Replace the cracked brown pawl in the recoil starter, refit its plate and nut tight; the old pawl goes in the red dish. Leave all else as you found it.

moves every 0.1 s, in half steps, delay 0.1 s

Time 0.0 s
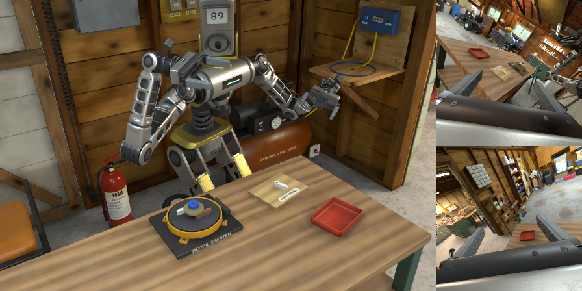C529 R499591503590507457457522413110e429655514 L586650569454507411415468541110e584691668

hold
R500494500 L500494500
R500482500e500482500 L500482500e500482500
R500466500e502466500 L500466500e500464500
R500452500e498452500 L500452500e502454500
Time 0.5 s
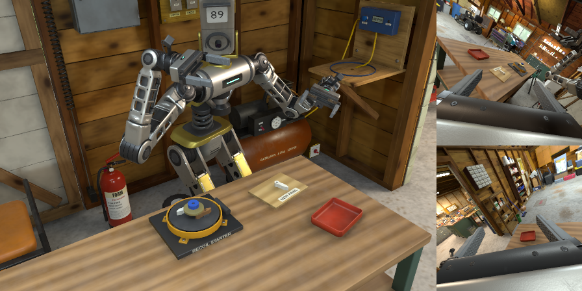C529 R499587503590507457457522413110e429651514 L586646569454507411415468541110e584687668

R500448500e494446500 L500450500e504454498
R500452500e496450500 L500452500e504456498
R500460500e500460500 L500460500e500460500
R500462500e502464500 L500462500e498460500
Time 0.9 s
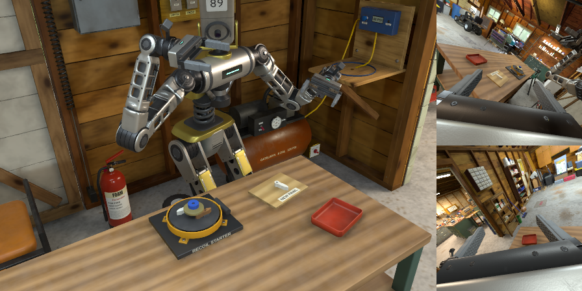C529 R499576503590507457457522413110e428640514 L586635569454507411415468541110e585678667

R500470500e508472501 L500468500e494462504
R500484500e508488501 L500484500e492476503
hold
hold
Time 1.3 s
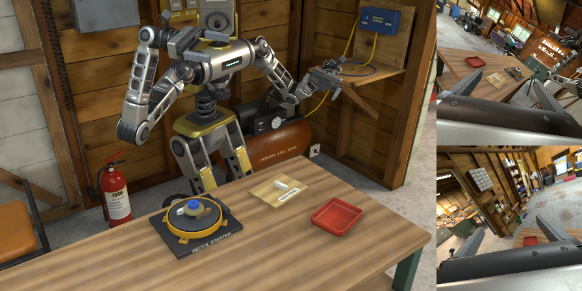C529 R499572503590507457457522413110e429636514 L586631569454507411415468541110e584672668

hold
hold
hold
B507500500
B521500500
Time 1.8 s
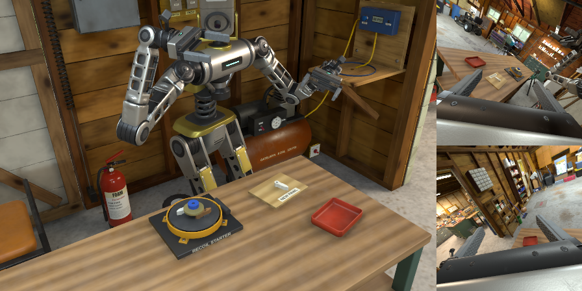C529 R499572503590507457457522413110e430636513 L586631569454507411415468541110e584672667

B534500500
B538500500
B529500500
B513500500
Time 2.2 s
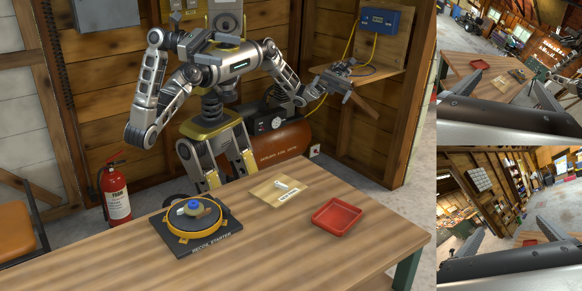C529 R510572493590507457457522413110e440636503 L596632559455507411415467541110e595672658

L496496504
hold
hold
hold
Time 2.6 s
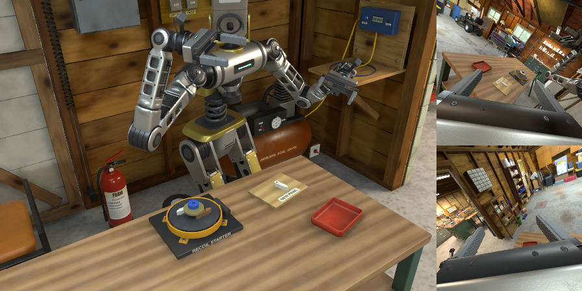C529 R510572493590507457457522413110e440636503 L596631559454507411415468541110e595672657

hold
hold
hold
R502502500
R506502500504500500500
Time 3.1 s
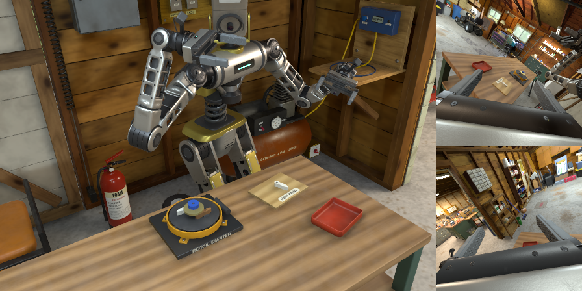C529 R510572492590507457457521413110e440636503 L597631559454507411415468541110e595672657

R510504499506498502500e504492496
R512504499508498504500e502492494
R514506499508498504500e504492494
R516508499510498505500e500490496
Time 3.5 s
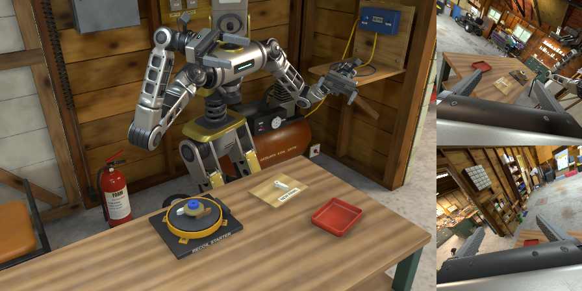C529 R513573492590511459457525413110e441634502 L597631559454507411415468541110e595672657

R520510499514498505500e504488494
R522512497516500507500e504484492
R524516498516500507500e504482494
R524518496517500509500e500482494
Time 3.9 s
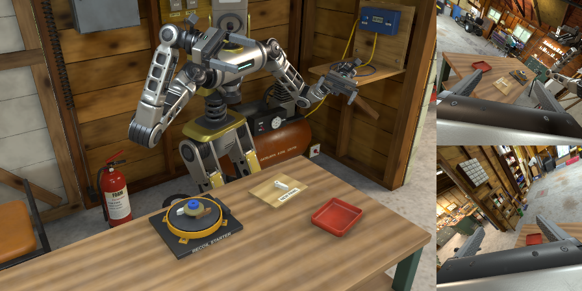C529 R518576492590520461456532416110e441631501 L597631559454507411415468541110e595672657

R524520496519502509500e502478494
R524522494521504509500e504476494
R523524491521506511500e502476494
R521528489523506513500e498474496
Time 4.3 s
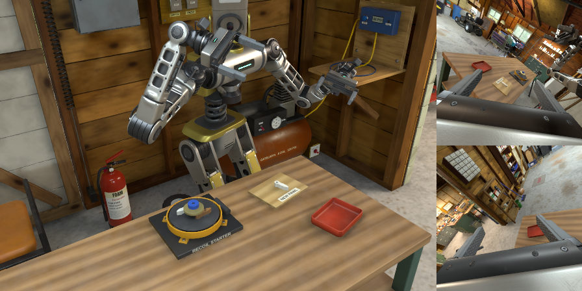C529 R523581490587533463451542423110e442626500 L597631559454507411415468541110e595672657

R519530487525508514500e500474496
R517532483525512514500e496474498
R513536481525516514500e494472500
R507538478527518514500e494476500
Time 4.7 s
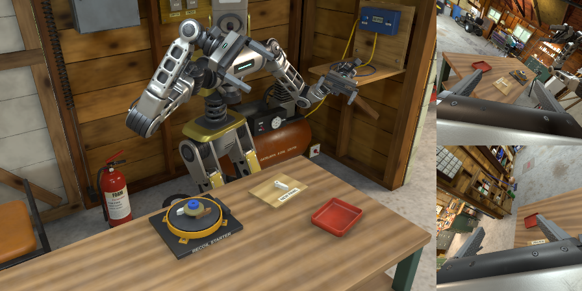C529 R527588487580548463441550437110e441620499 L597631559454507411415468541110e595672657

R502540476527522514500e494478500
R498542474527524514500e490474501
R490544469529526514500e488474505 Le500498498
R484544467529530514500e488478505 Le500500500
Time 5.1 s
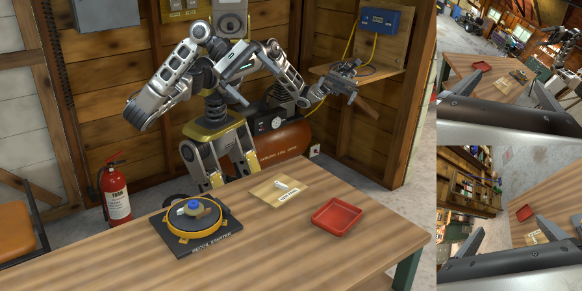C529 R526597481567564462426554460110e440615500 L597631559454507411415468541110e595672657

R478546465527532512500e490482507
R474548464527534512500e485484509
R468550466527536512500e485484509
R462550466527538512500e485484511
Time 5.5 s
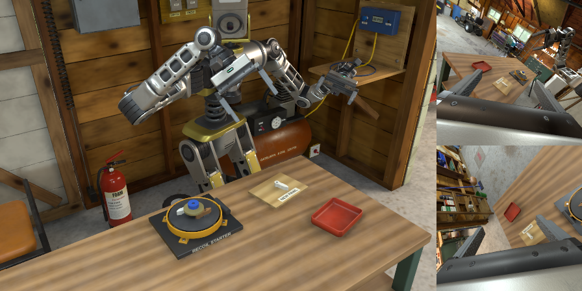C529 R520607473552577462415553491110e437611502 L597631559454507411415468541110e595672657

R456550465525538510500e483490511
R452550467525540510500e481492513
R452552471525540510500e483494511
R450550473525540510500e485494511
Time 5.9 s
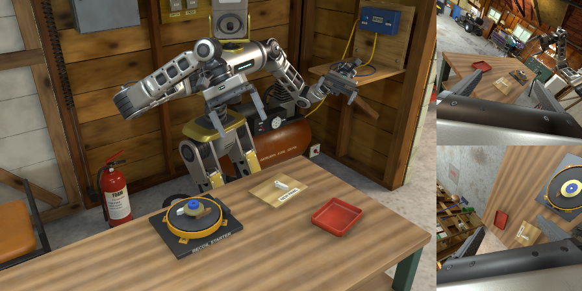C529 R510618466535587465415545527110e433609504 L597631559454507411415468541110e595672657

R447550475524540508500e485500509
R447550479522540507500e483502513
R447552483522540507500e487502509
R449548485522538507500e489502509
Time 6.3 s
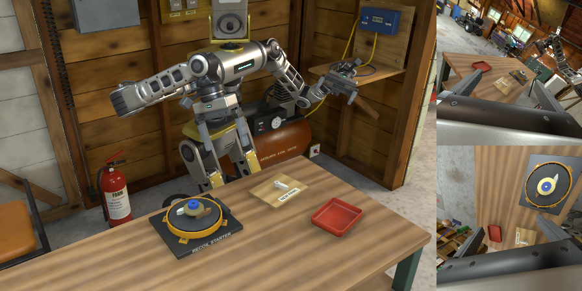C529 R499629462521594473426534558110e430609506 L597631559454507411415468541110e595672657

R451548489520536507500e489504509
R452544493518534507500e487506509
R454544495518532505500e492508507
R458542497518530505500e492510507
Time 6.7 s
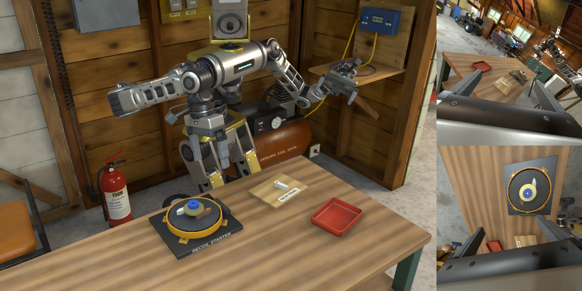C529 R489639460511598482443520579110e427610508 L597631559454507411415468541110e595672657

R464540500516528505500e494508506
R468536502514526505500e494508506
R470532502512522505500e496508506
R472530502512520507500e496506504
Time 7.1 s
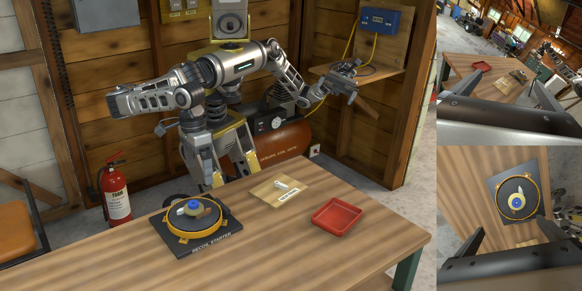C529 R481647460505600492459510591110e425612509 L597631559454507411415468541110e595672657

R478526503510518505500
R482524505508516504500
R484518503506512502500
R488514503506508502500
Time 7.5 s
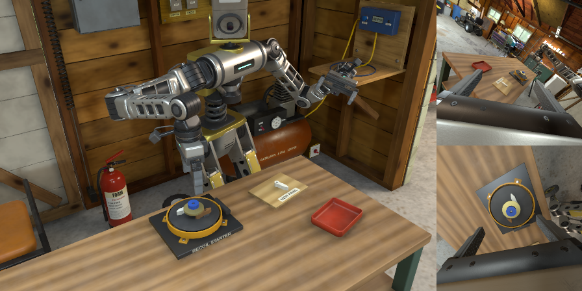C529 R477652461501600498469503595110e425613510 L597631559454507411415468541110e595672657

R492510501504506502500
R494508502502506502500
hold
hold
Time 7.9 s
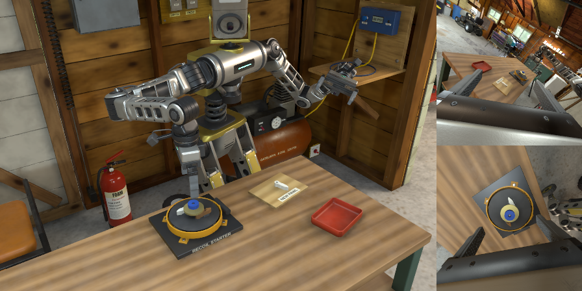C529 R475654461500600500473500596110e424614510 L597631559454507411415468541110e595672657

hold
R502516500500500500460
R504534500500500500460
R506554500500500500460
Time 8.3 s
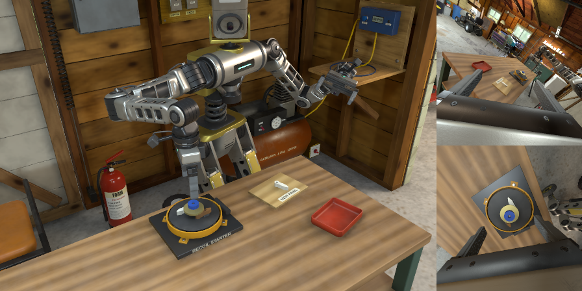C529 R476657461500600500473500596072e424614510 L597631559454507411415468541110e595672657

R506562500500500500476
R504556500
R502544500
R502534500
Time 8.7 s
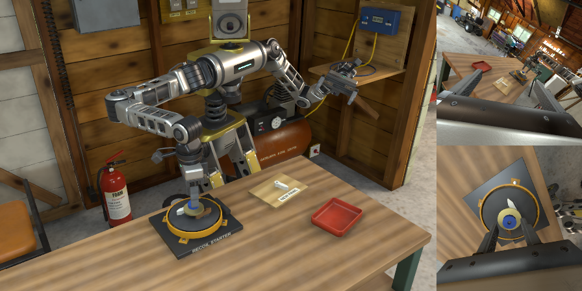C529 R477669461500600500473500596048e424615510 L597631559454507411415468541110e595672657

R502528500
R500516500
R500506500
hold
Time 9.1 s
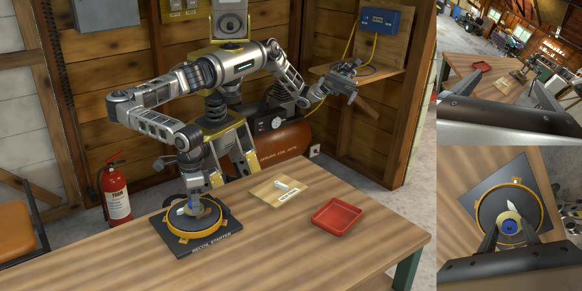C529 R477673461500600500473500596048e424615510 L597631559454507411415468541110e595672657

hold
R500498500500500500460
R500498500500500500460
R500500500500500500469
hold
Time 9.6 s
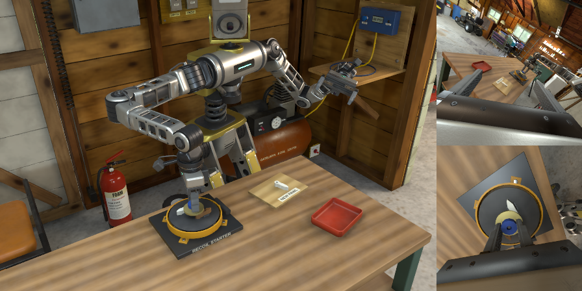C529 R477673462500600500473500596030e424615510 L597631559454507411415468541110e595672657

R500500500500492500500
R500500498500454500500
R500500498500412500500
R500500498500390500500
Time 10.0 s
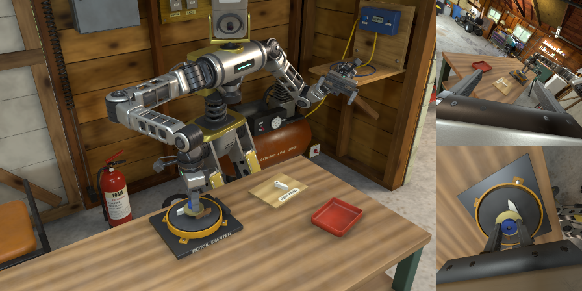C529 R477673462500600500452500588030e424615510 L597631559454507411415468541110e595672657

R500500498500386500500
R500500498500388500500
R500500498500388500500
R500500498500388500500
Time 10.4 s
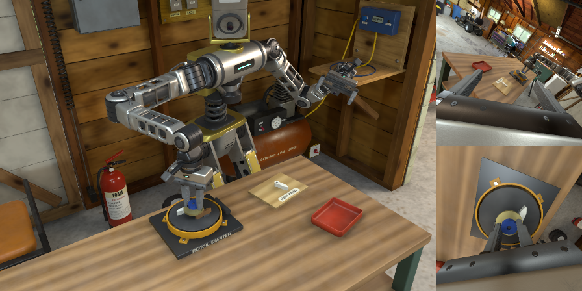C529 R477673462500600500403500524030e424615510 L597631559454507411415468541110e595672657

R500500498500386500500
R502500498500386500500
R502500498500388500500
R502500498500388500500
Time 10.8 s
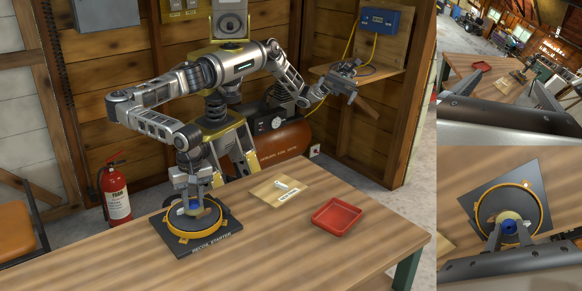C529 R477673462500600500417500444030e424615511 L597631559454507411415468541110e595672657

R502500498500386500500
R502498498500386502500
R502498498500386502500
R502498498500388500500
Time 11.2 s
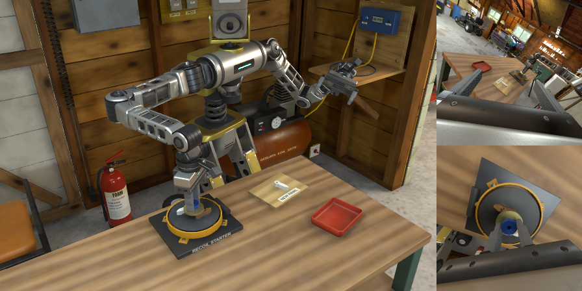C529 R477673462500600500485500401030e424615510 L597631559454507411415468541110e595672657

R502498500500388500500
R502498500500386500500
R502498500500386500500
R502498500500388500500
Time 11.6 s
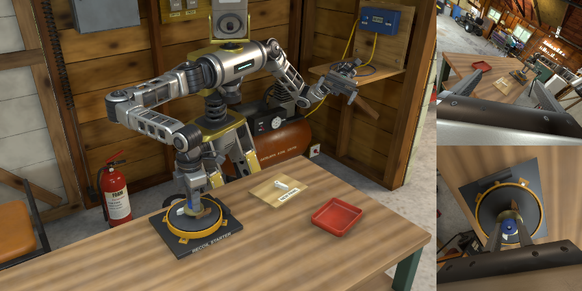C529 R477673462500600500563500423030e424615510 L597631559454507411415468541110e595672657

R502498500500388500500
R502498500500388500500
R502498500500388500500
R502498500500388500500
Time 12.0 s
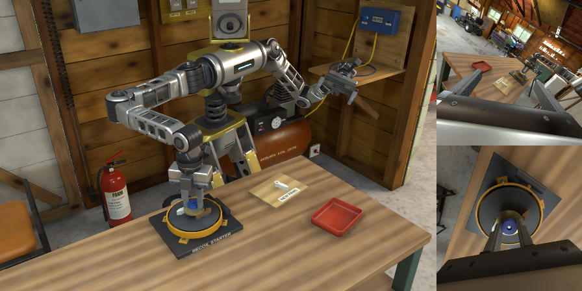C529 R477673461500600500600500494030e424615510 L597631559454507411415468541110e595672657

R502498500500394500500
R500498500500432500500
hold
hold
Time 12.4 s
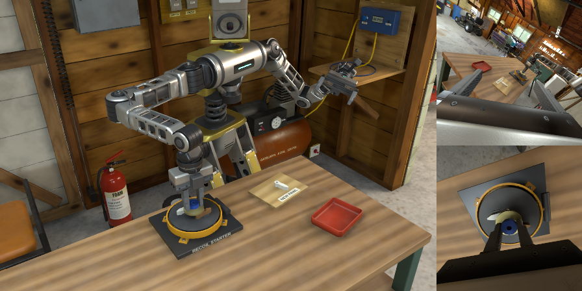C529 R477673461500600500585500553030e424615510 L597631559454507411415468541110e595672657

hold
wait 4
R500498500500500500510
hold
hold
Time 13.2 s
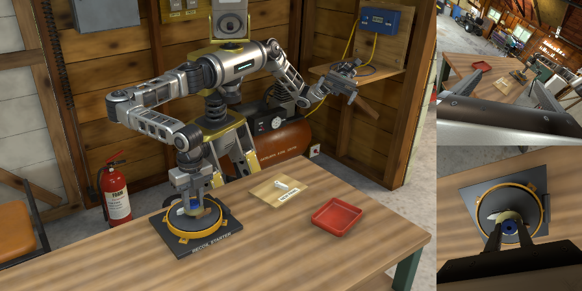C529 R477672461500600500585500553040e424615510 L597631559454507411415468541110e595672657

hold
R500500502500524500500
R500500502500564500500
R500500500500594500500
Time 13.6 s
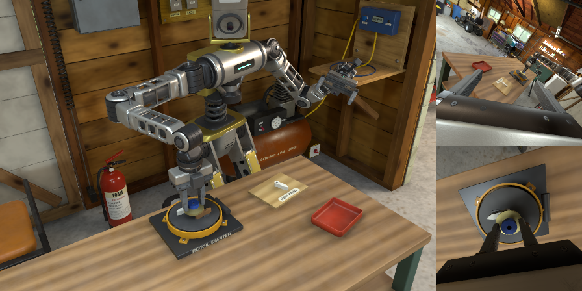C529 R477672462500600500591500541040e424615510 L597631559454507411415468541110e595672657

R500500500500604500500
R500500500500606500500
R500500500500606500500
R500500500500606500500
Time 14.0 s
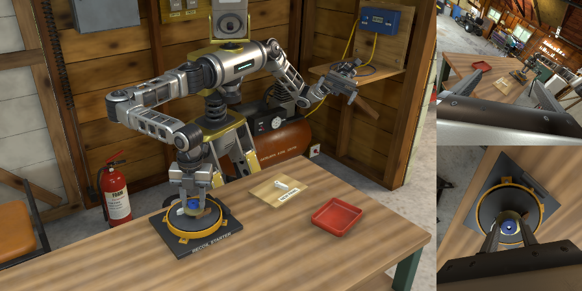C529 R477672462500600500594500466040e424615510 L597631559454507411415468541110e595672657

R500500500500606500500
R500500500500606500500
R500500500500606500500
R500500500500606500500
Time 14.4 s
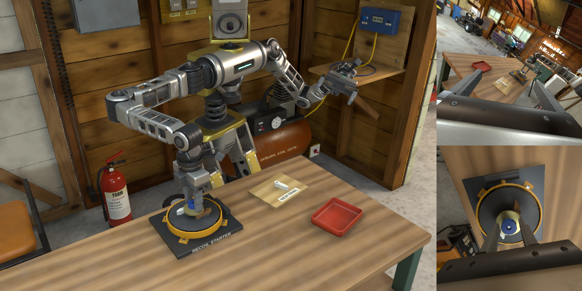C529 R477672462500600500543500410040e424615510 L597631559454507411415468541110e595672657

R500500500498606500500
R500500500500606500500
R500500500500606500500
R500500500500606500500
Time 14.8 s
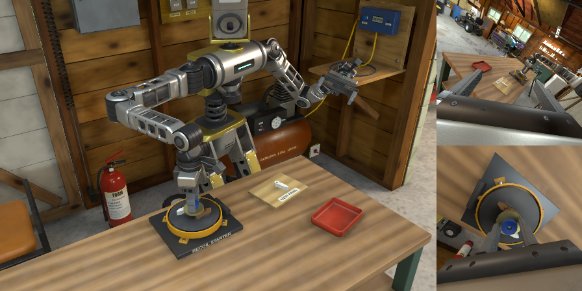C529 R477672462500600500466500406040e424615510 L597631559454507411415468541110e595672657

R500500500500606500500
R500500500500606500500
R500500500500606500500
R500500500500606500500
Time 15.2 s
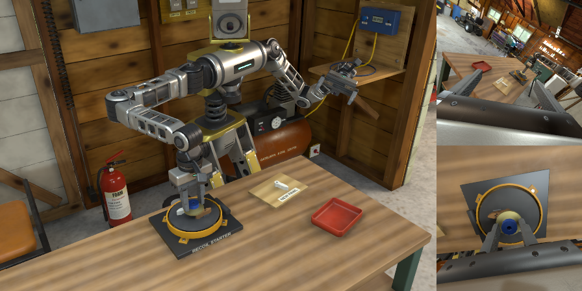C529 R477672462500600500409500458040e424615510 L597631559454507411415468541110e595672657

R500500500500606500500
R500500500500606500500
R500500500500606500500
R500500500500606500500
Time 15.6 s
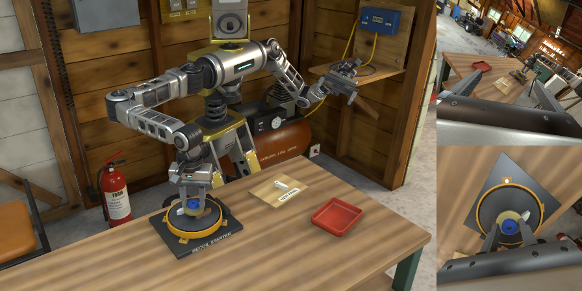C529 R477672462500600500406500534040e424615510 L597631559454507411415468541110e595672657

R500500500500606500500
R500500500500606500500
R500500500500606500500
R500500500500582500500
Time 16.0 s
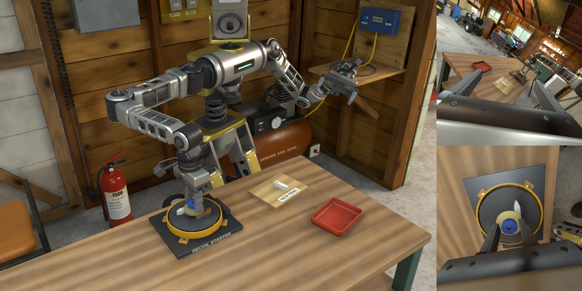C529 R477672462500600500458500591040e424615510 L597631559454507411415468541110e595672657

R500500500500540500500
hold
hold
R500500500500500500500
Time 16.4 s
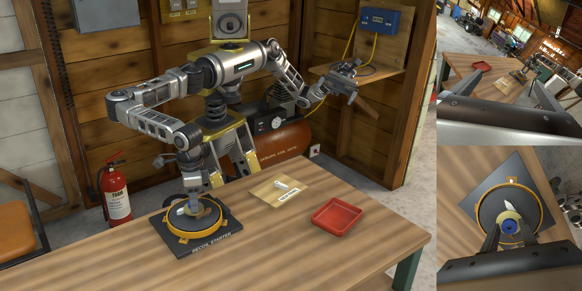C529 R477672461500600500484500599040e424615510 L597631559454507411415468541110e595672657

hold
R500500500500500500486
hold
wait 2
R500500500500474500500
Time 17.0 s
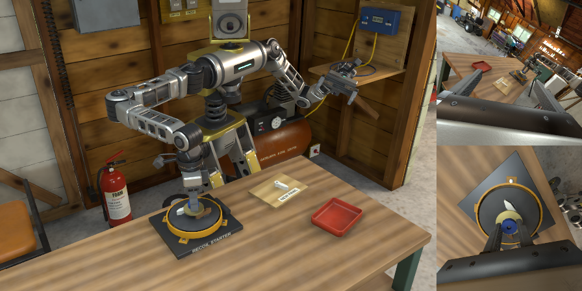C529 R477672462500600500484500599031e424615510 L597631559454507411415468541110e595672657

R500500500500430500494
R500500500500400500500
R500500500500390500500
R500500500500388500500
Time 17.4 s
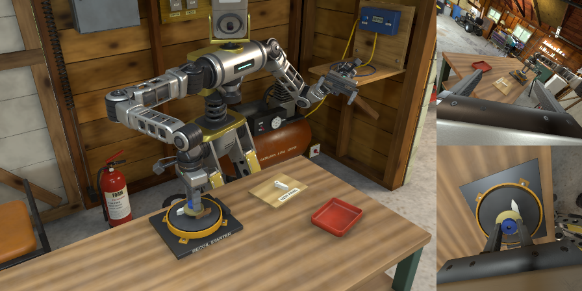C529 R477672462500600500436500577031e424615510 L597631559454507411415468541110e595672657

R500500500500386500500
R500500498500386500500
R500500498500388500500
R500500498500388500500
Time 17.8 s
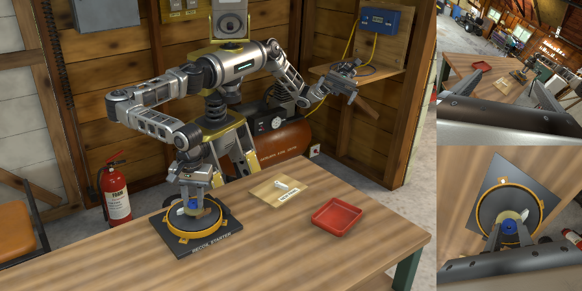C529 R477672462500600500400500504031e424615510 L597631559454507411415468541110e595672657

R500500498500388500500
R500500498500386500500
R500500498500386500500
R500500498500388500500
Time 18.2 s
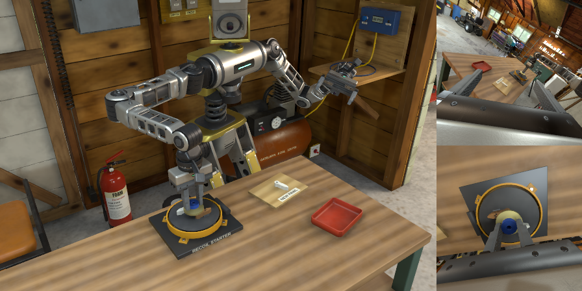C529 R477672462500600500430500428031e424615510 L597631559454507411415468541110e595672657

R502500500500388500500
R502500500500388500500
R502500500500386500500
R502500500500386500500
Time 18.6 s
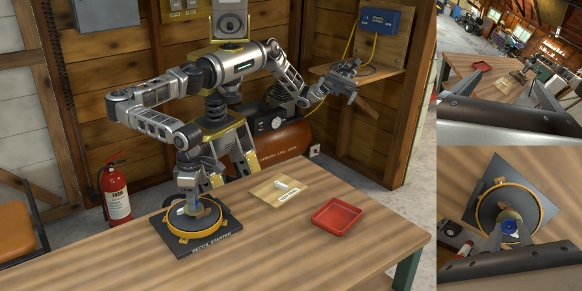C529 R477672462500600500506500400031e424614510 L597631559454507411415468541110e595672657

R502500500500386500500
R502500500500388500500
R502500500500388500500
R502500500500386500500
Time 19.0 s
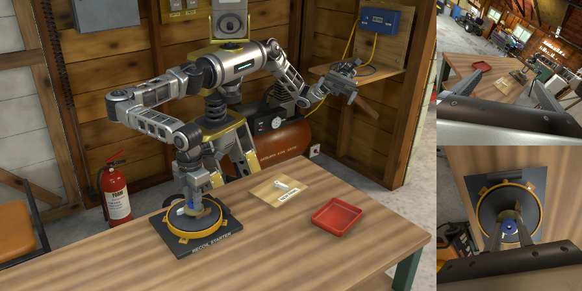C529 R477672462500600500578500437031e424614510 L597631559454507411415468541110e595672657

R500500500500386500500
R500500500500388500500
R500500500500388500500
R500500500500412500500
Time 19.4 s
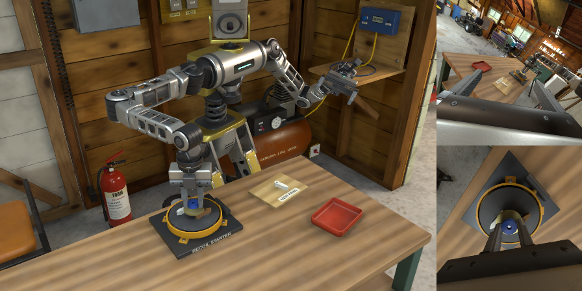C529 R477672461500600500599500516031e424614510 L597631559454507411415468541110e595672657

R500500500500456500500
hold
hold
hold
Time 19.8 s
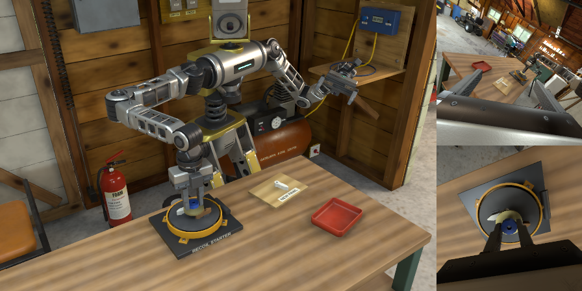C529 R477672461500600500590500544031e424614510 L597631559454507411415468541110e595672657

hold
hold
R500502500
hold
hold
R500502500500500500510
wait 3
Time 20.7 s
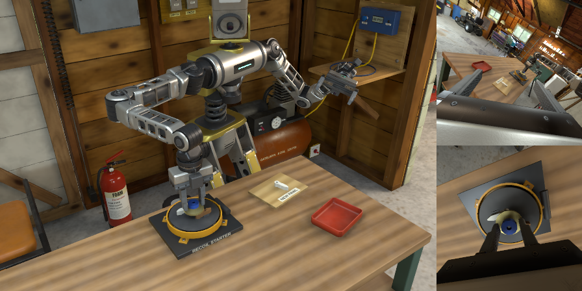C529 R477672461500600500590500544041e424614510 L597631559454507411415468541110e595672657

R500500500500524500500
R500500500500570500500
R500500500500602500500
R500500500500610500500
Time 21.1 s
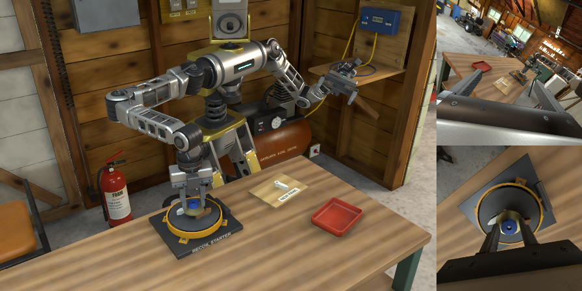C529 R477672462500600500600500502041e424614510 L597631559454507411415468541110e595672657

R500498500500612500500
R500500500500612500500
R500500500500612500500
R500500500500614500500
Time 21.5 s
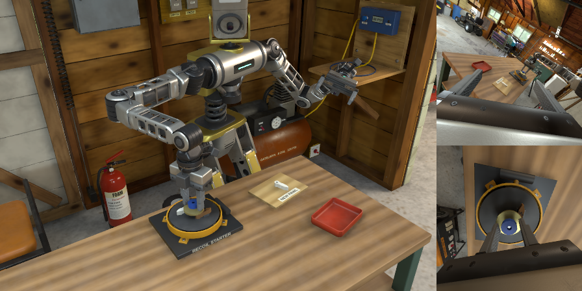C529 R477672462500600500569500428041e424614510 L597631559454507411415468541110e595672657

R500500500500614500500
R500500500498612500500
R500500500498612500500
R500500500500612500500
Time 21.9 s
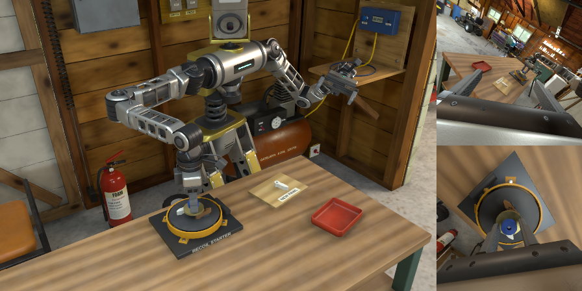C529 R477672462500600500493500400041e424614510 L597631559454507411415468541110e595672657

R500500500500612500500
R500500500500614500500
R500500500500614500500
R500500500500612500500
